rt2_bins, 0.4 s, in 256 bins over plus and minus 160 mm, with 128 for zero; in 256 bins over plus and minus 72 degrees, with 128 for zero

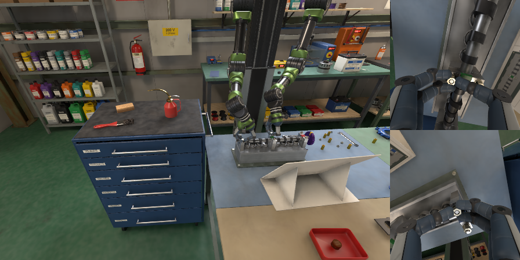R 539 -266 155, -1 -1 -100, -34 -94 1, 3, tips 0 -10 129, 12 10 130, -12 10 130. L 493 -83 155, -2 1 -100, 99 16 -2, 1, tips 0 8 129, 12 -14 130, -12 -5 129. Base. Camera 1370 -577 802, -83 4 -56, 6 100 -2

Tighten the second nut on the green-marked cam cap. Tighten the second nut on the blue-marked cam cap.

0 129 127 128 128 128 90 255 128 123 130 128 132 129 128 132 130 128 128 128 128 128 92 255 128 135 132 128 122 131 128 126 129 128 128 128
